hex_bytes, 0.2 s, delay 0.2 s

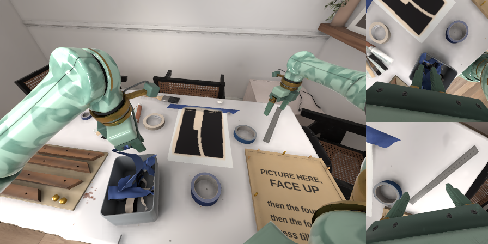R 420 428 528, -1 100 1, 91 1 42, 92. L -113 309 241, 15 98 15, 36 9 -93, 18. Base. Head -29 44. Camera 1272, 0 69 72, 100 0 0

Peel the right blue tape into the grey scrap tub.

8008008008008008002AB8037FA83A7BD7F99A6D4F800800800800800
